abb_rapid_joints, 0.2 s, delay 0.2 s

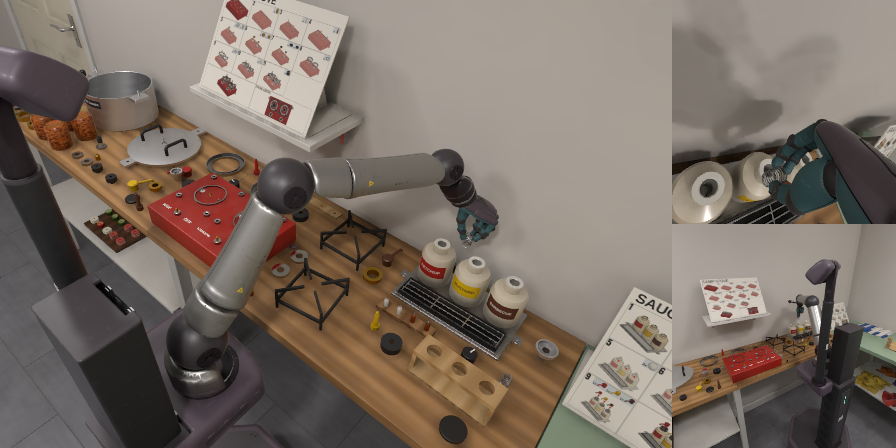R joints 14 36 -13 62 -6 49 23, 667 -266 215, -1 0 -100, 74 -67 -1, 13, tips 15 31 124, 24 59 126, 6 60 125, -10 43 56, -22 42 51. Torso joints 616. Base. Camera -200 -519 942, 60 46 -65, 64 -77 5
MoveAbsJ [14.2,35.9,-12.8,61.6,-6.1,48.6,22.6], vmax, fine, tool0;
g_MoveTo 13.2;
Set_thumb [15.3,31.1,124.4];
Set_index [24.3,59.0,125.8];
Set_middle [6.3,59.6,125.3];
Set_ring [-10.0,43.0,56.1];
Set_little [-22.0,41.7,50.6];
Set_torso [616.3];
Set_base [0.0,0.0,0.0];

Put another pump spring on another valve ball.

MoveAbsJ [16.8,41.8,-13.2,58.3,-5.0,45.8,23.4], vmax, fine, tool0;
g_MoveTo 0.6;
Set_thumb [16.4,43.6,121.0];
Set_index [23.0,51.9,123.8];
Set_middle [6.0,54.7,122.9];
Set_ring [-10.1,42.8,56.0];
Set_little [-21.3,41.0,50.9];
